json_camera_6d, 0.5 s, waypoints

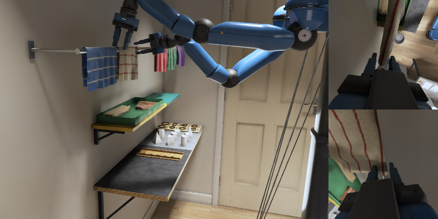R -125 -295 1409, -94 15 30, -20 -97 -16, 35. L -185 -270 1230, -29 92 28, 92 34 -18, 38. Base. Camera 1468, 2 -98 -22
{"right": {"position": [-0.125, -0.295, 1.409], "rotation": [-0.265, 0.207, -0.942, -0.202, -0.967, -0.156], "gripper": 0.035}, "left": {"position": [-0.185, -0.270, 1.230], "rotation": [0.265, -0.206, 0.942, 0.921, 0.345, -0.183], "gripper": 0.038}, "base": [0.000, 0.000, 0.000]}

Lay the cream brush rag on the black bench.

{"right": {"position": [-0.135, -0.293, 1.412], "rotation": [-0.266, 0.207, -0.942, -0.216, -0.965, -0.152], "gripper": 0.035}, "left": {"position": [-0.188, -0.260, 1.233], "rotation": [0.265, -0.210, 0.941, 0.923, 0.338, -0.184], "gripper": 0.038}, "base": [0.000, 0.000, 0.000]}
